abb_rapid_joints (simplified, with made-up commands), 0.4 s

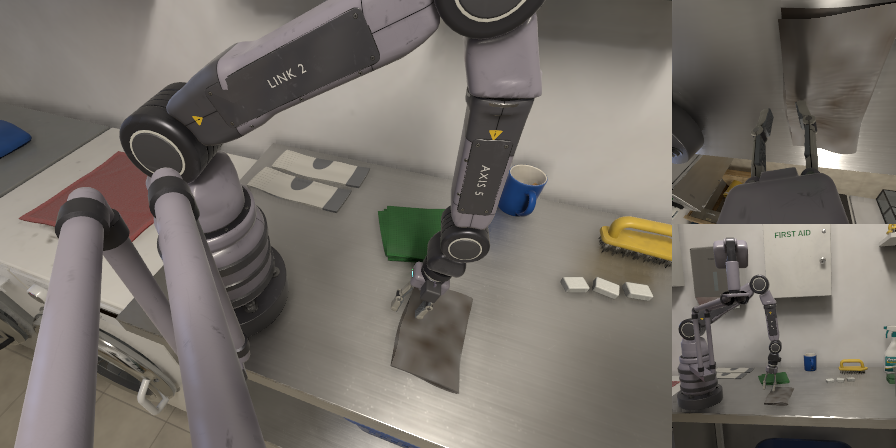R joints 36 56 120 2 16 -89, 263 -189 46, -16 13 -98, 77 -61 -21, 31. Camera 14 -426 569, 30 64 -71, 91 -42 0
MoveAbsJ [36.1,55.6,119.9,1.7,16.5,-89.3], v10, fine, tool0;
g_MoveTo 31.4;

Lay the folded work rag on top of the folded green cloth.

MoveAbsJ [33.9,53.0,120.5,1.7,15.8,-71.4], v60, fine, tool0;
